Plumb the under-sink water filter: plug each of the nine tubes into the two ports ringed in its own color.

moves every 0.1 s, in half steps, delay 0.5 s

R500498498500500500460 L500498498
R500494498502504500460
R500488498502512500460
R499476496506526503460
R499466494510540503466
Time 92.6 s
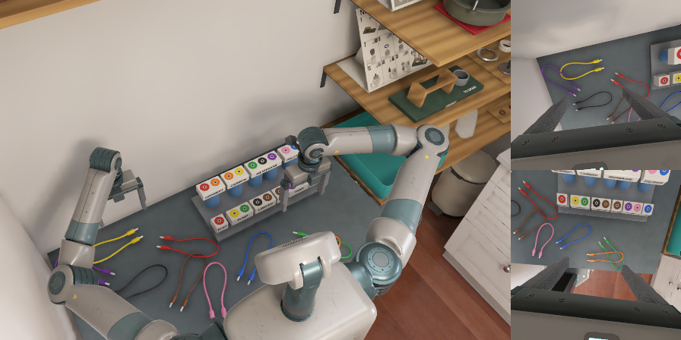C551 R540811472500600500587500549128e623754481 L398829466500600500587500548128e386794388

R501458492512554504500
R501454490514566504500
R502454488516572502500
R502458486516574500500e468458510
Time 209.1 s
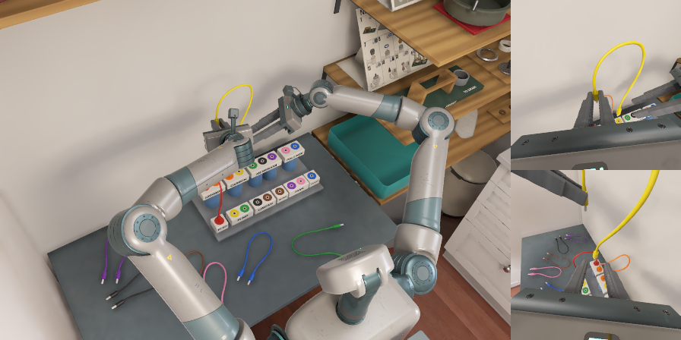C551 R496790519424565492496507600039e626750497 L472764509474548584595500530012e439720385

R490502497500500500500
R496500497
hold
R501498496500500500467
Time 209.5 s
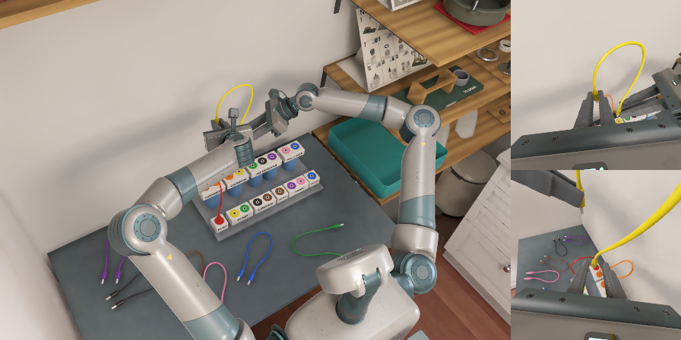C551 R488794519424565493496507600033e620751498 L473764509474548584595500530012e439720385

hold
hold
hold
hold
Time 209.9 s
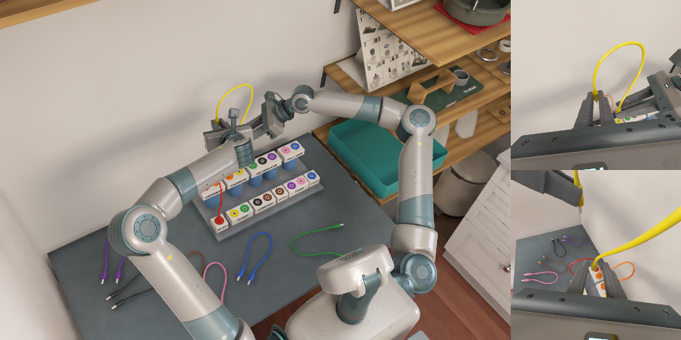C551 R486795519425565493496507600033e619751499 L473764509474548584595500530012e439720385

hold
R501498504500498500500 L503510494
R502500514502494500500 L507526493
R504508529502488498500 L516554488500496500500
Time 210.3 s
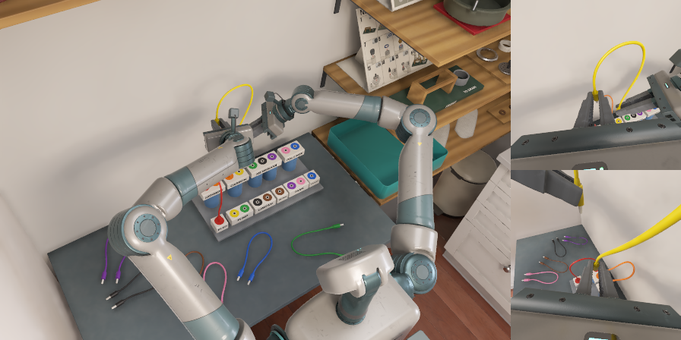C551 R486795519425565493496507600013e619751499 L473764509474548584595500530012e439720385

R505518539502482498500 L522578487500490500500e511520540
R506530543504476499500 L528602484500486500500e521526555
R507540541504472499500 L531616482500482500500e527534568
R506548533504470497500 L529624482500482500500e530544577
R503552527506468497500 L525626481500480500500e533552583
R502556518506468499500 L520626483498480498500e535560583
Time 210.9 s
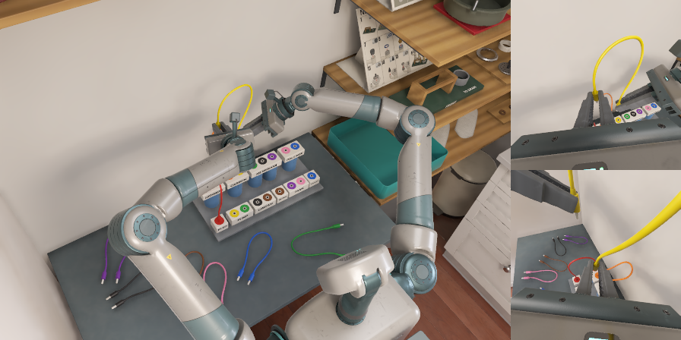C551 R487796522425566490491506599013e617756500 L474771508473548583595500531012e440722389

R502560516506468499500 L518628484498482498500e536570581
R502562512506468499500 L518628486500486500500e532578577
R503568510506470499500 L516630488500490500500e527586572
R503576508504478499500 L513630490500494500500e520588563
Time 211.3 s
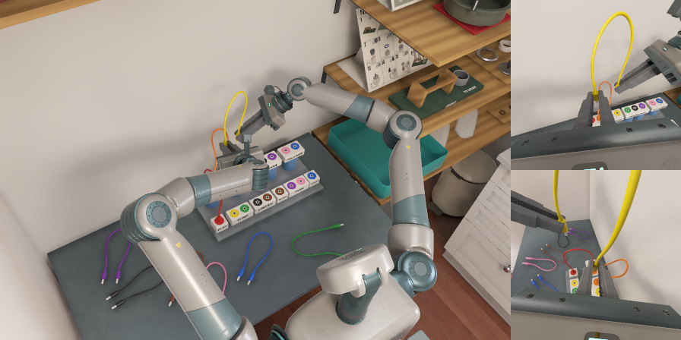C551 R488804530429567478474504596013e609765504 L479792505464548580591500541012e445729401

R501582506502488498500 L510632489e515596556
R501588504 L509632491e513600550
R501588504 L509630491e510600544
R501584504 L507624493e511600538
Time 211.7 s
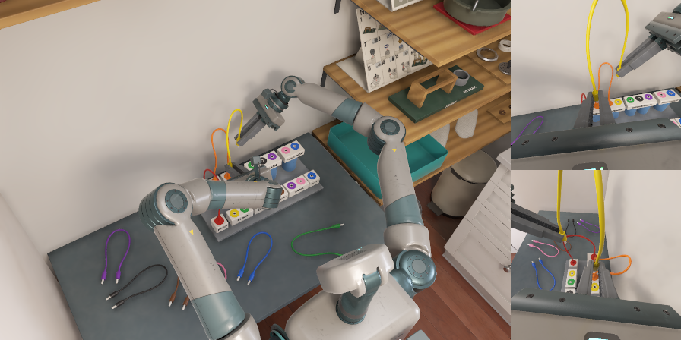C551 R488816533436569466454501589013e599774505 L483816503456549575586500551012e451742415

R500578502 L505614495e512598532
R500566500 L503596496e501592520
R501552496 L501578496e487592508
R501534496 L499554496e486576502
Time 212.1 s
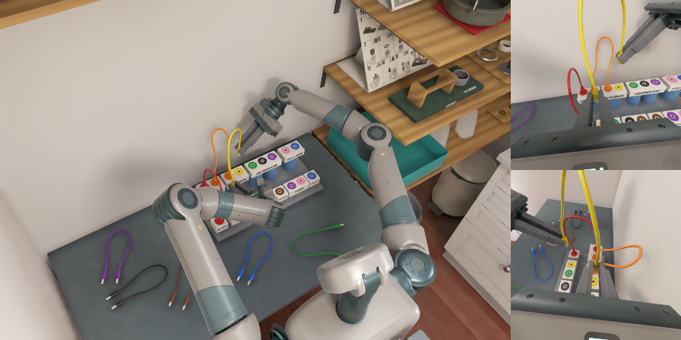C551 R488831535439569462448500585013e595783506 L485840502454549574585500552012e454759425

R501522496 L499534496
R501510496 L501514496
L501506496
hold
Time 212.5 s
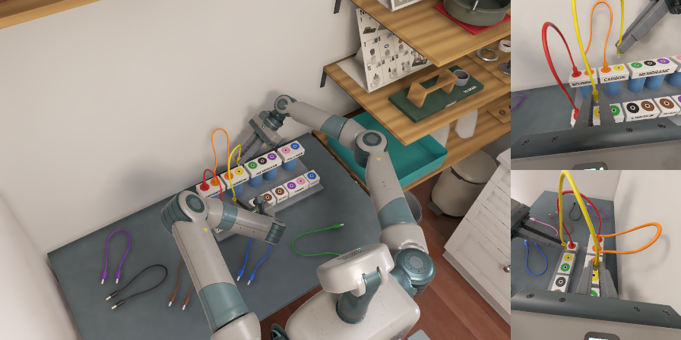C551 R489845536439569462448500585013e595790506 L486861502454549574585500552012e455776429

hold
hold
R500500498 L498502498
R500504498 L500506498
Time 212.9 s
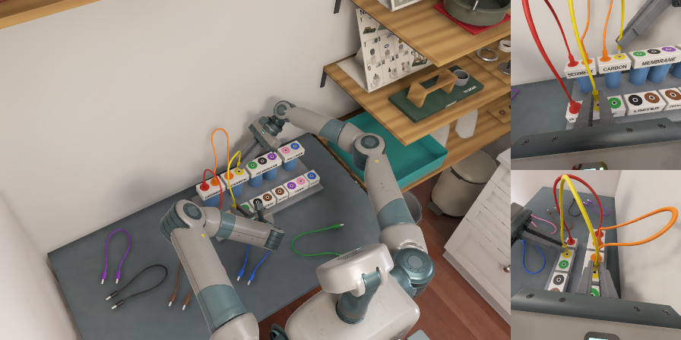C551 R489850536439570462448500585013e594792506 L486867502454549574585500552012e454782429

R500508498 L500510498
R500510498 L500512498
R500512498 L501512496
R501512496 L501512496
R501510496 L501510496
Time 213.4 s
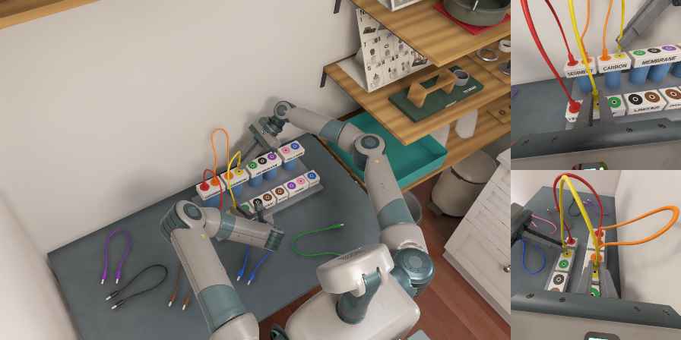C551 R489850536439570462448500585013e594792506 L486868502454549574585500552012e454782429

R499508496 L499508496
L499506496
hold
hold
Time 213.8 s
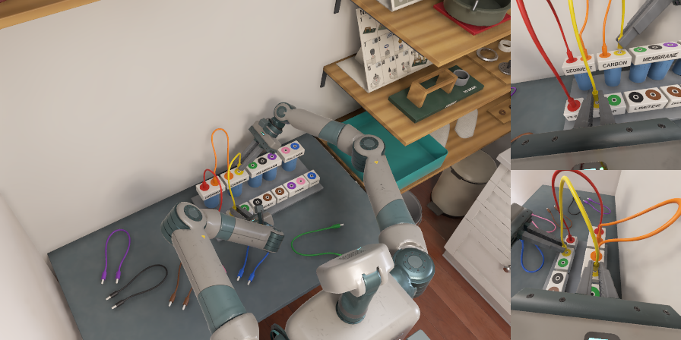C551 R489853537439570462448500585013e594794506 L486870502454549574585500552012e454785430

R499514496 L498512498
R499522496 L499520496e492526499
R499528496 L499524496e491538495
R499528496 L499524496e485538492
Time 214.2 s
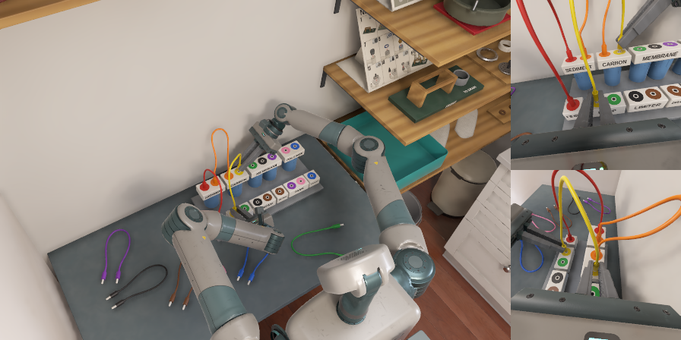C551 R489853537438569462448500585013e594794506 L486871502454548575585500552012e454786430

R499536496 L498528498
R499540496 L498532498
R499544496 L498534498
R499546496 L499532496
R501540496e488512498 L499532496
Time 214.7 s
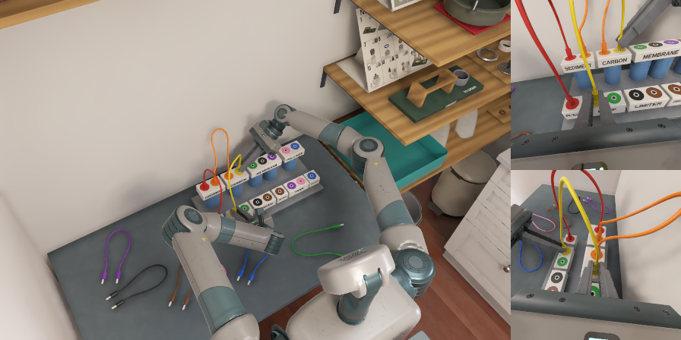C551 R489854537438569462448500585013e593796505 L486872502454547575585500552012e453790429

R500542498e490510497 L499534496
hold
hold
hold
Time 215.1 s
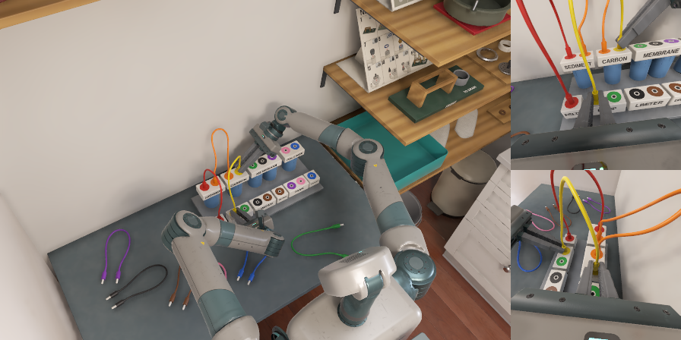C551 R489856536437568463448499585013e593797505 L486874502453545576585500552012e453793429

hold
R499532496 L499524496
R499522496 L499516496
R499512496 L499508496
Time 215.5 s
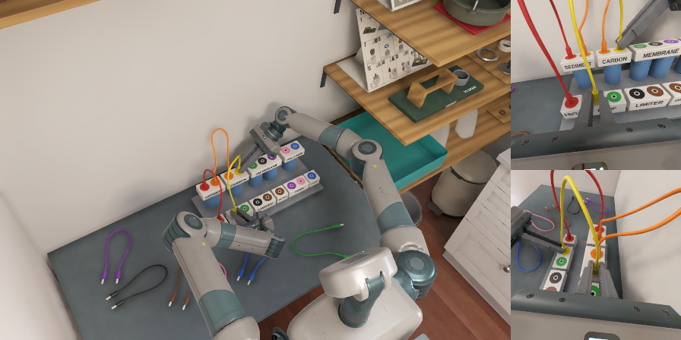C551 R489856536437568462448499585013e592797505 L486874502453544576585500552013e453794429

R499502496 L499500496
R499496496 L499496496
R499492496 L499492496
hold
hold
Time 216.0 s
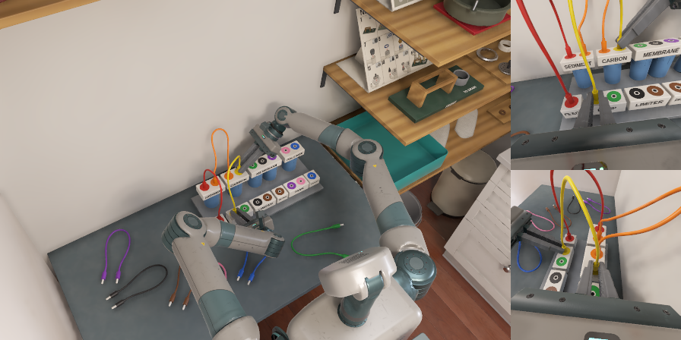C551 R489856536438568462448500585013e592797505 L486874502454546576585500552012e452793429

hold
R499496496502500502510 L499494496502498500510
R499498496 L499498496
R501502496
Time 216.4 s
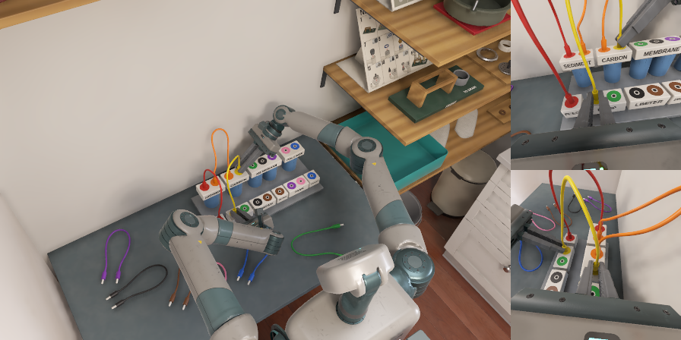C551 R489856536439570462448501585013e593795505 L486874502455549574585500552012e451791428

R502502498
R510492503 L505496493e504496503
R517476506 L511488481e504490503
R532448514500498498500 L521474464e505484505
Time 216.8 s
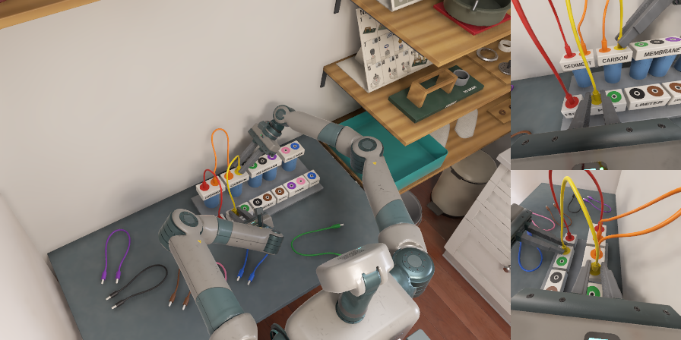C551 R488855536439569462448500585023e593795506 L486873501454549574585500553022e451791428

R542422520503494496500e498456502 L529464451e504482503
R549400511505486493500e494438499 L531458446e506480501
R554392491508478489506 L527458451500500500517
R565410454510472485500 L514466470
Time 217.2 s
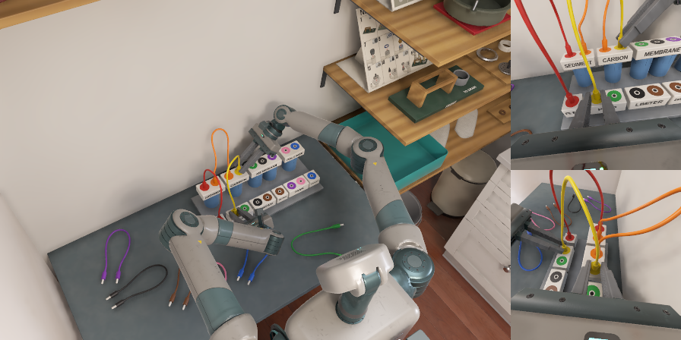C551 R490854537439569462448500585023e594795506 L487873500454549574585500553022e452791429

R575440419512468483500e559444498 L504476488
R584468398517466482500e577448496
R585484390516464484500e578456492 L500494500
R584492388516462484500e568464491
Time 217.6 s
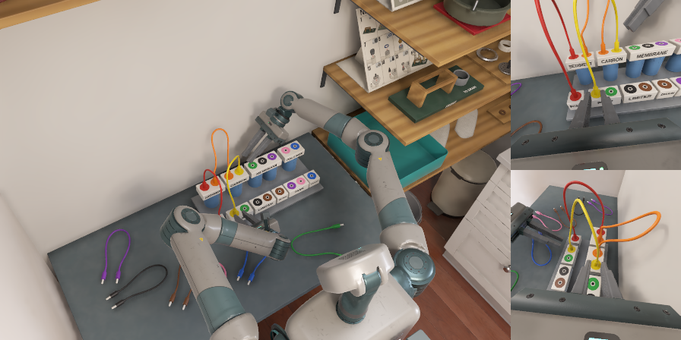C551 R498838540444572460441500581029e596784506 L492866492454549574585500552028e453787429

R582498388518462484500e562470490
R582500388518462484500e560474488
R586504388518464486500e560476486
R587504391518466488500e563480484
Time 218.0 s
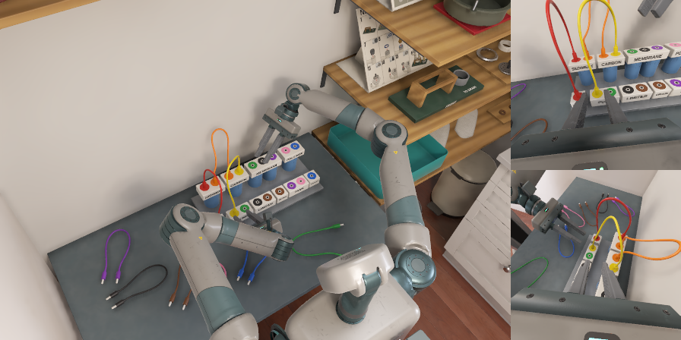C551 R512830524460581458426499568029e611774505 L493863491454549574585500553039e453785429

R586504397515468492500e565484482
R581504410513474494500e557490483
R571506425509480495500e546496486
R552504446505488495500
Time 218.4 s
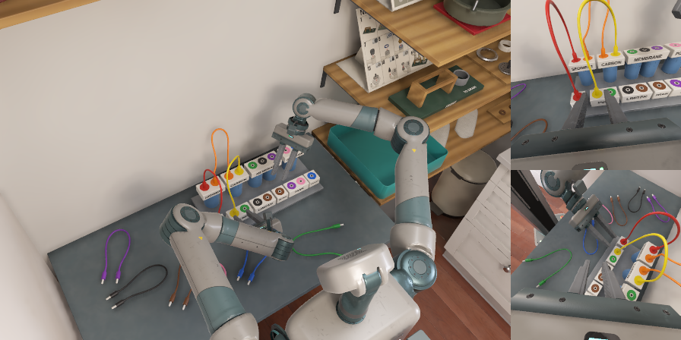C551 R527830505477589461413499549029e623768503 L492863491454549574585500553039e453785429

R535502464503492496500
R519500480
R507500491
hold
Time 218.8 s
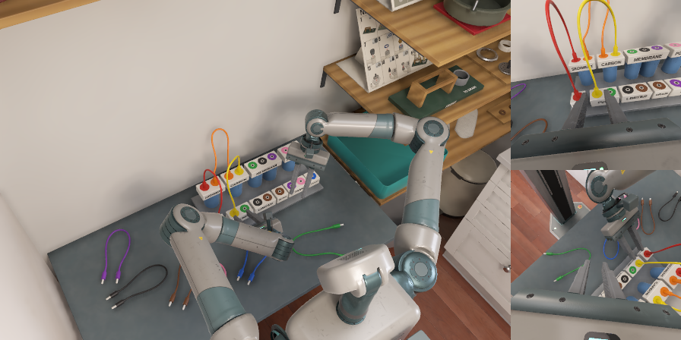C551 R542831488487593467406499534029e635765499 L493863491454549574585500553039e453785429

hold
hold
hold
hold
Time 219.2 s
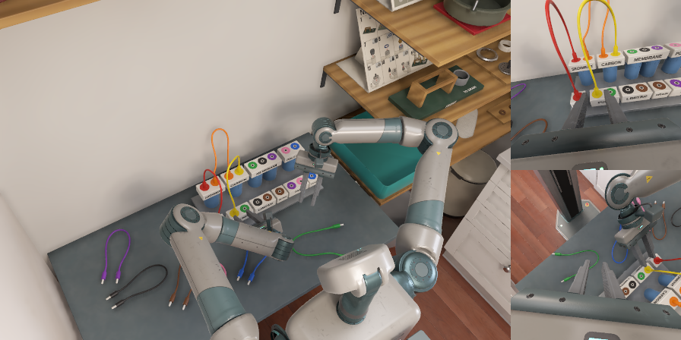C551 R547832484490594468405500531029e639765498 L492863491454549574585500553039e453785429

L500498498
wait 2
R500494498 L500494498
R500484498e498486500 L500484498e502484500
R501468496e498472500 L500468498e502470500
R499452496e498460500 L501452496e500456500
R499446496e498458502 L499448496e496454497
R499446496e498456502 L498446498e496454497
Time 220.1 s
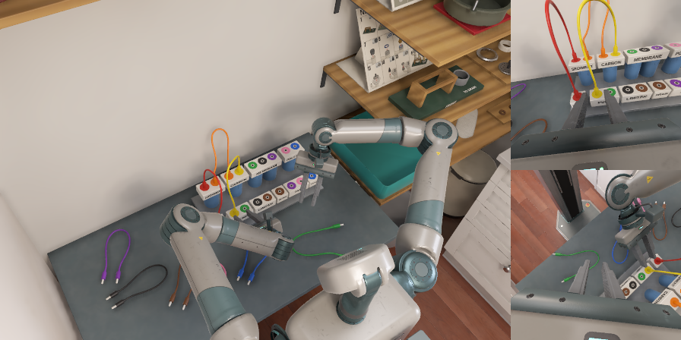C551 R547832484490594467405500530029e639765498 L493863491454549574585500553039e453785429

R499450496e498456502 L498450498e498454500
R500456498e498458502 L500454498e500458500
R500456498e498458502 L500456498e500458500
R500454498e498458502 L500454498e500458500
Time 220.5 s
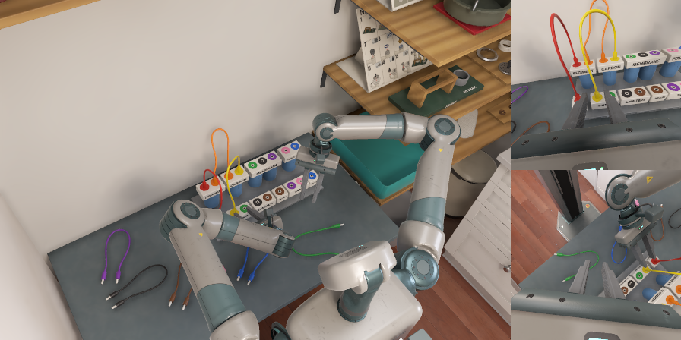C551 R547824484490594468405500531029e639759498 L493856491454549574585500553039e453778429

R499454496e498458502 L500454498e500458500
R499454496e498458502 L499454496e500458500
R499454496e498458502 L499454496e500458500
R501454496e498458502 L499454496e500458500
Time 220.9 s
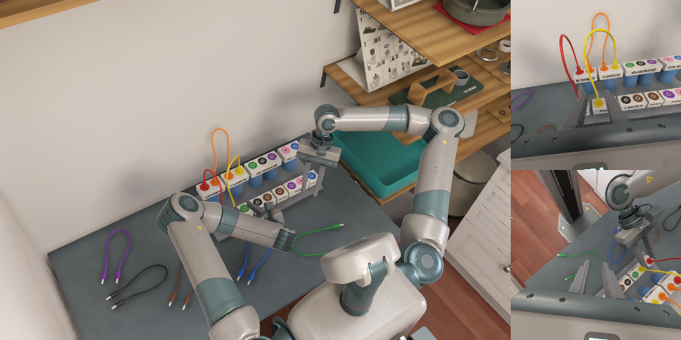C551 R547816484490594467405500531029e639751498 L493848491454549574585500553039e453770429

R501462496e498460502 L500462498e502462502
R501476496e498470502 L500476498e504474503
hold
hold
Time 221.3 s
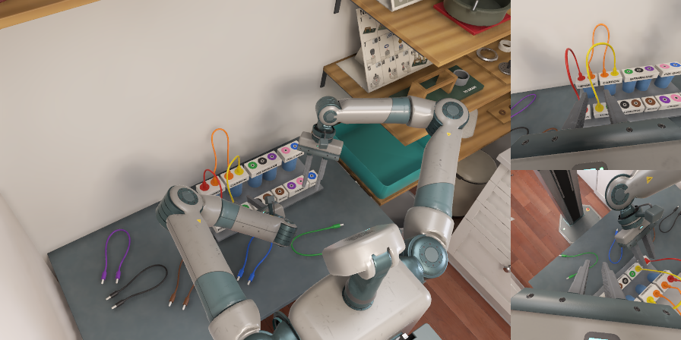C551 R547808484490594467405500531029e639742498 L493839491454549574585500553039e453762429

hold
hold
hold
hold
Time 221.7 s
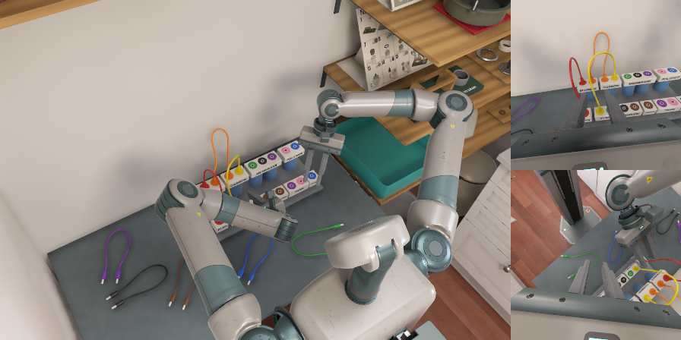C551 R547803484490594467405500531029e639736498 L493835491454549574585500553039e453756429

B503500493
R498498498 B509501478
B515501461
B520501448
B523501441
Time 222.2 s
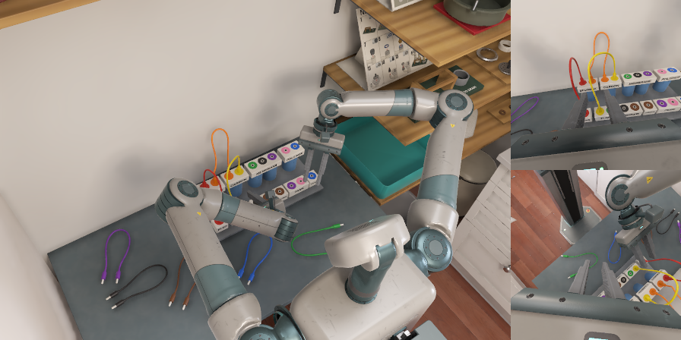C551 R547803484490594467405500530029e639736498 L493835491454549574585500553039e453756429

B523502442
B519502451
B513501466
B506500485
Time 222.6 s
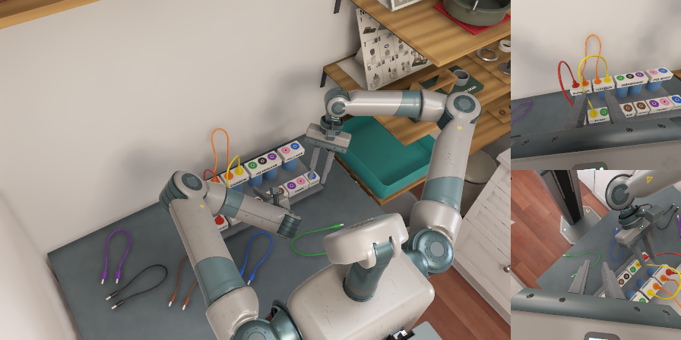C551 R555803488487594469408500538029e650737494 L502834500461549578589500545039e459756445

hold
hold
hold
hold
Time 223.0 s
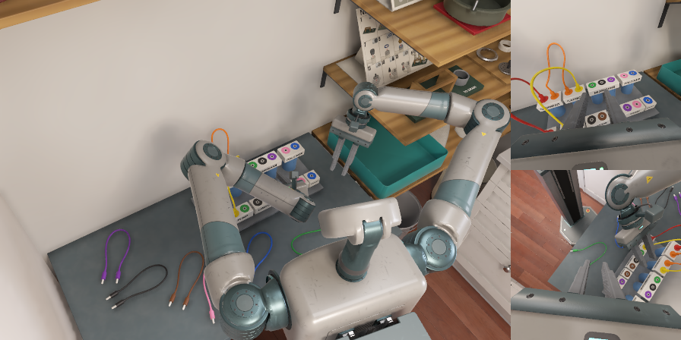C551 R573803497482594471415500553029e666736487 L521835516473549583595500530039e469756467

hold
hold
hold
hold
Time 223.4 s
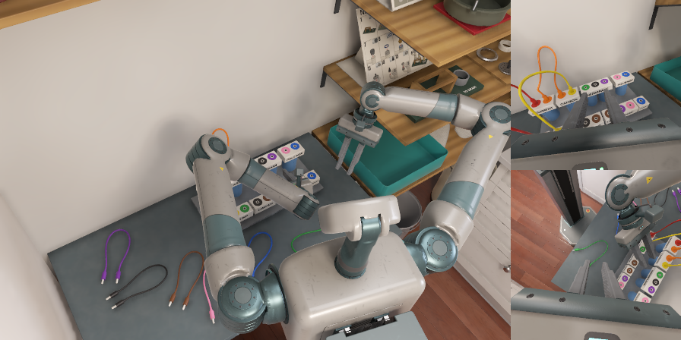C551 R574803496482594471416500554029e666736486 L523834517475549583596500529039e469756467

R508506499502502498500 L489496492498502500500
R524518505507504495500 L475492489492506497500
R545538512515510490500 L458488480484514496500
R561552514522516483500 L443484472474522495500e393436457
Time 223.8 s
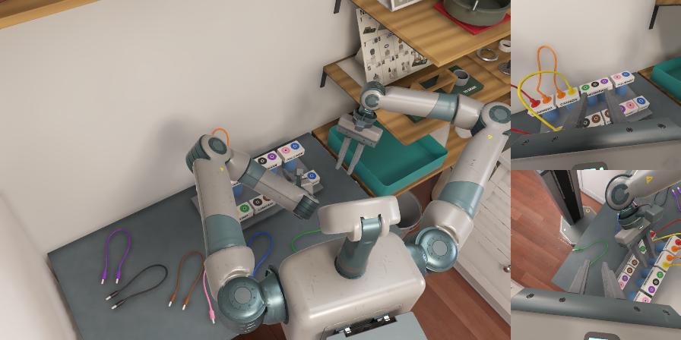C551 R574803497482594471416500554029e666736486 L523835517475549583596500529039e469756467

R573568516531524476500 L433480461467530494500e371418436
R577576516536528471500 L428476450458534494500e362406417
R569584515539530465500 L427474440456536496500e370404404
R553588513540530461500 L430472432456536498500e386400398
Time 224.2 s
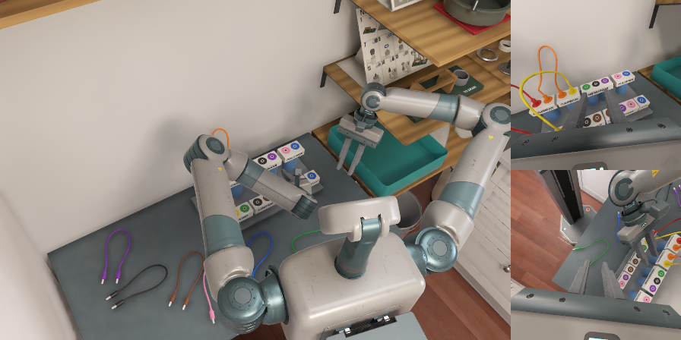C551 R577805497483595474417500555029e668738485 L521834516477552582596500527039e462753465

R526590503538532459500 L431468424458534498500e411402397
R499590494536532458500 L436462421462530501500e424418401
R472582486534530458500 L454458423467526502500e441440415
R454578480532530456500 L475460430475520503500
